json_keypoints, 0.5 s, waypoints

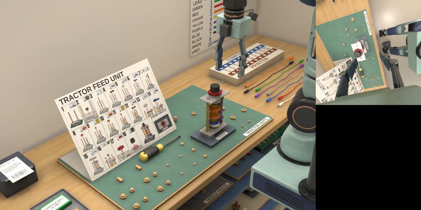R 361 -81 1119, 2 0 -100, -100 0 -2, 80. Base. Camera -379 981 1748, 62 -60 -52, -71 -70 -4
{"arm": {"points": [359.3, -81.7, 1239.0, 411.1, -81.1, 1119.7, 311.0, -81.2, 1118.2]}, "base": [0.0, 0.0, 0.000]}

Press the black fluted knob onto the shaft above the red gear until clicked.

{"arm": {"points": [349.7, -80.2, 1243.5, 400.4, -80.5, 1123.7, 300.2, -80.8, 1123.3]}, "base": [0.1, 0.0, 0.000]}
